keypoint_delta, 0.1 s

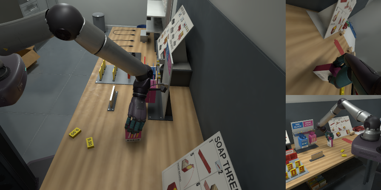R -13 619 532, -31 95 -4, 15 1 -99, 23, tips 15 29 124, 21 66 125, 4 66 124, -13 65 122, -27 65 109. Camera 702, 2 63 77, 100 -4 0

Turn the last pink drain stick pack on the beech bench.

R500499500502501485498501513t500505499i500497499m500499500r500499500l500500500
